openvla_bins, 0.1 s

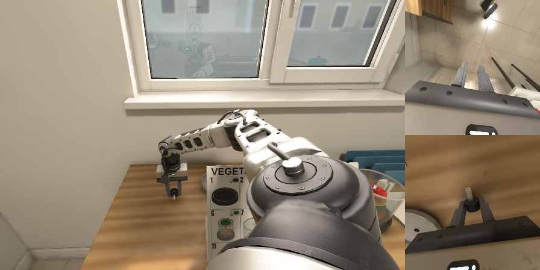R -111 224 737, 0 89 46, -100 5 -9, 31. L -388 278 -15, 1 87 49, 9 49 -87, 25. Base. Head -62 29. Camera 1375, 0 -87 -49

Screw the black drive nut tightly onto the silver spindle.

121 124 114 117 133 131 0 131 119 140 129 120 121 58 128 128 128 128 128
